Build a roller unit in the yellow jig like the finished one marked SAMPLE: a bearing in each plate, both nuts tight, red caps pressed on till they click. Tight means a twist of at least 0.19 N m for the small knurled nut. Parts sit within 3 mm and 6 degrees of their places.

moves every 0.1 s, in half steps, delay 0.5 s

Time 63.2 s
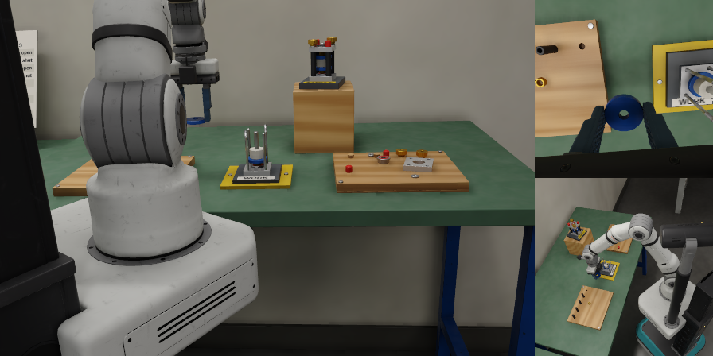C519 R461559537499600500600501491042e458443463

R522498499
hold
hold
hold
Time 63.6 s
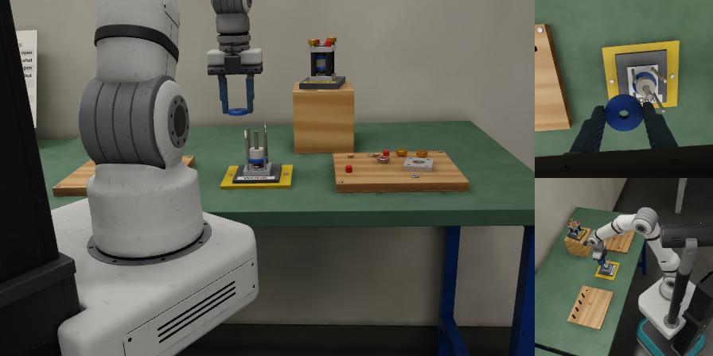C519 R481555534499600500600501491042e464442460

R500520500
R500540500
R500550500
R500548500
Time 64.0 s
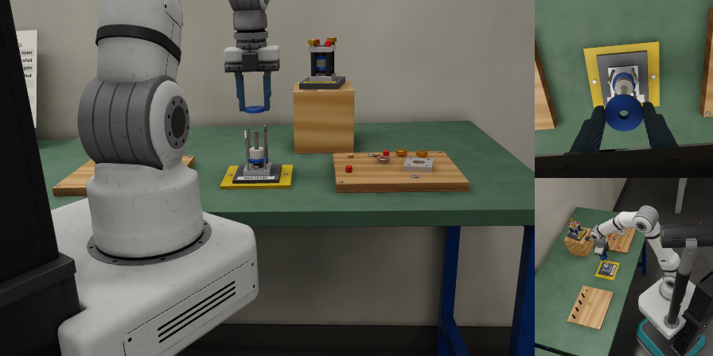C519 R488554533500600500600501491042e467442460

R499536498
R500520500
R500508500
hold
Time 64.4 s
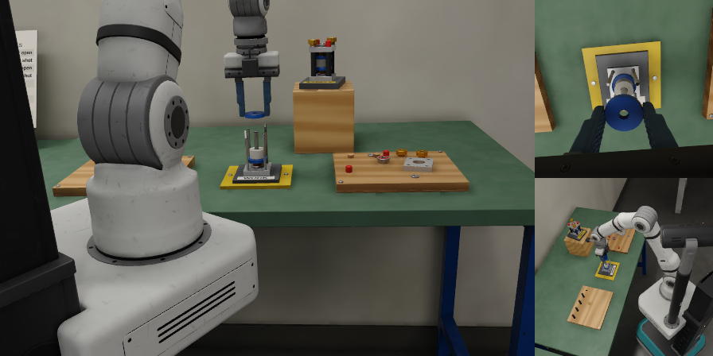C519 R488560533499600500600501491042e468444464

hold
hold
R500518500
R500536500
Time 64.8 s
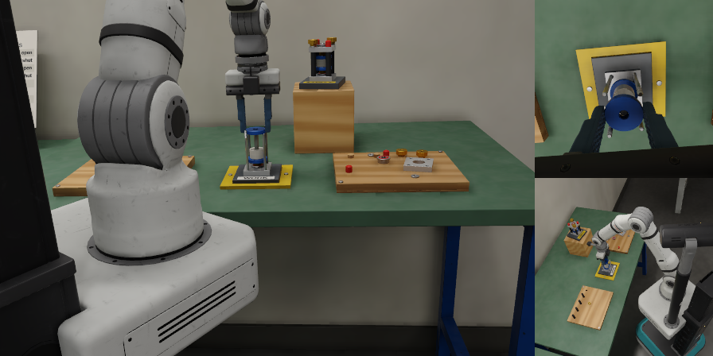C519 R488566533500600500600501491042e469446466

R500542500
R500532500
R499518498
hold
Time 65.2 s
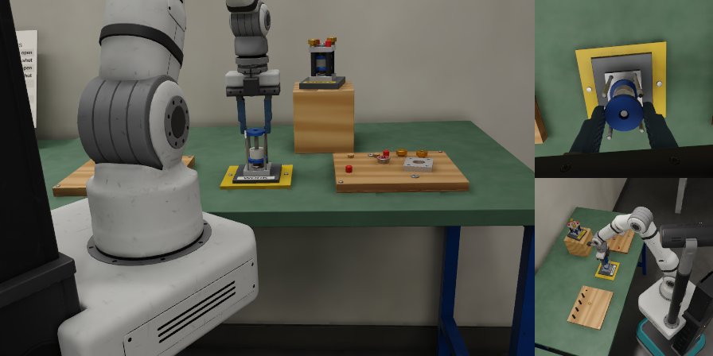C519 R488567533500600500600500491042e469446467

hold
hold
hold
R500500500500500500514
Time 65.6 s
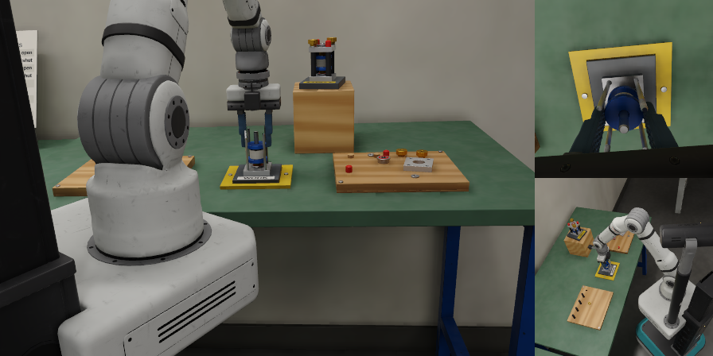C519 R488575533500600500600500491042e470449471

R500500500500500500510
hold
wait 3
R500484500
R497466499
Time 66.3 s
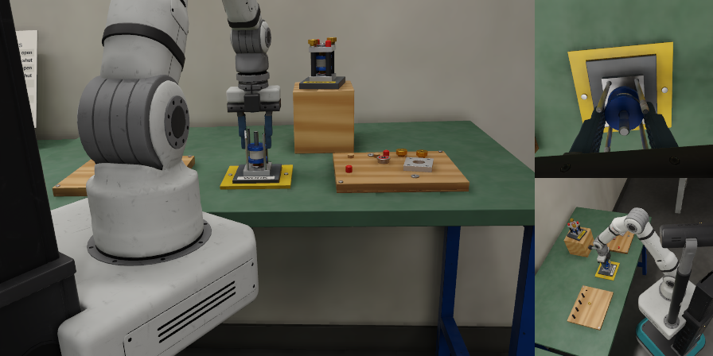C519 R488575533500600500600500491048e470449472

R483438503
R462422506500500500478
R426436512
R396464516
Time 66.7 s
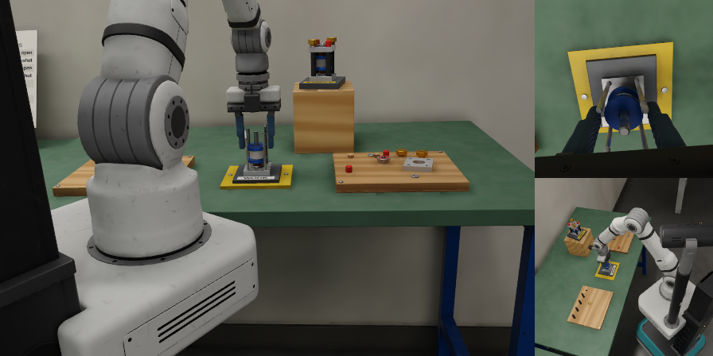C519 R488575533500600500600500491052e470449472

R380494521
R377516523
R379534522
R380544521
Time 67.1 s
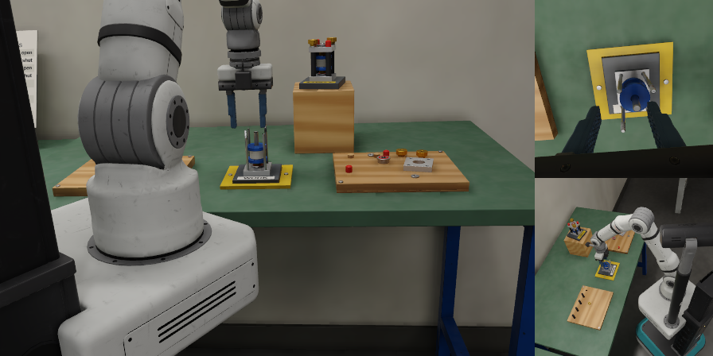C519 R480560535500600501600500491052e464444464

R382548520
R384552519
R388556518
R395556519
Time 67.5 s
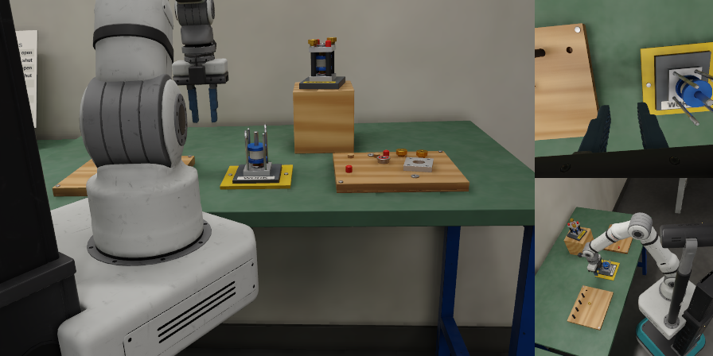C519 R454562539500600500600500491030e454445467

R420546514
R449530508
R477514504
hold
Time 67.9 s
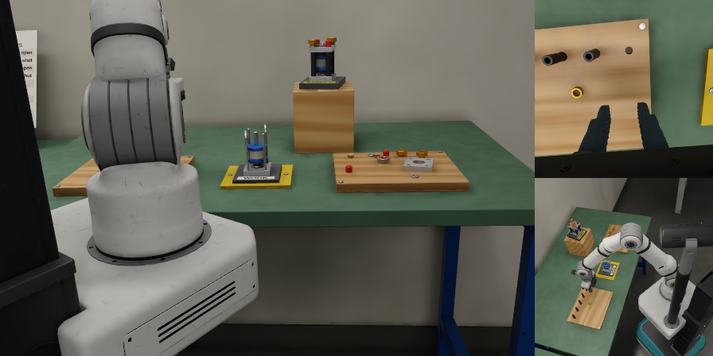C519 R432572543500600500600500491030e446449474

R498502501
hold
R500502500
R502514499
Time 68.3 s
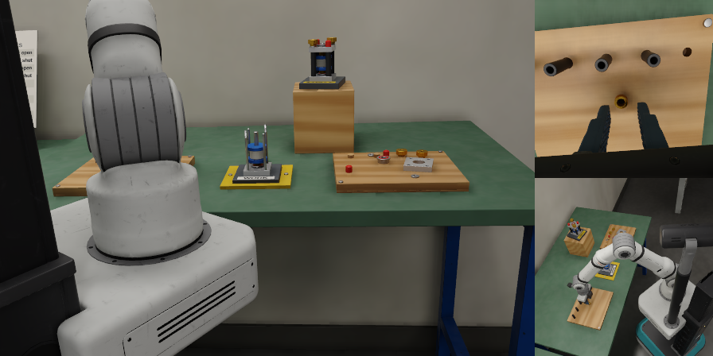C519 R417580545500600500600500491030e436456481

R502528499
R500534500
R500528500
R499516498
hold
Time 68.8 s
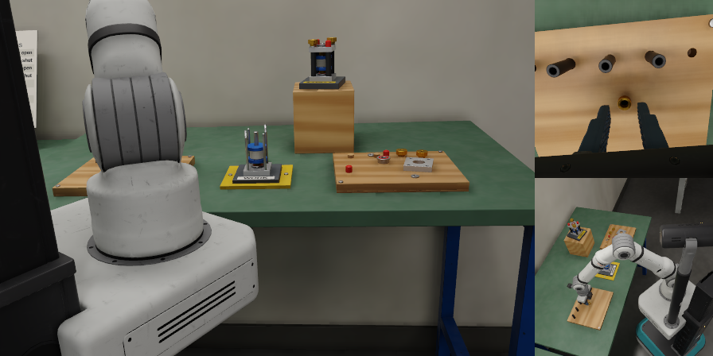C519 R417580545500600500600500491030e436457482

hold
R500500500500500500470
hold
hold
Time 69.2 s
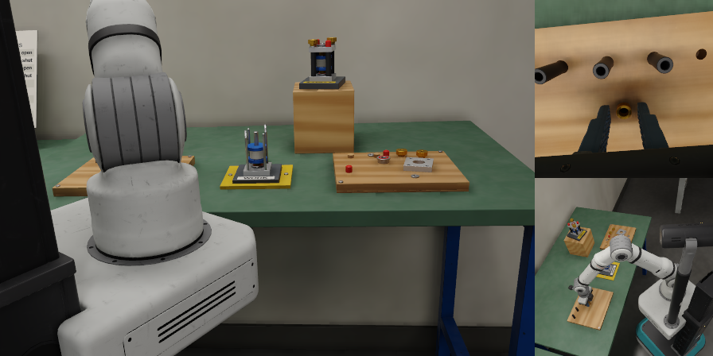C519 R417587545500600500600500491030e435460485

hold
hold
hold
hold
hold
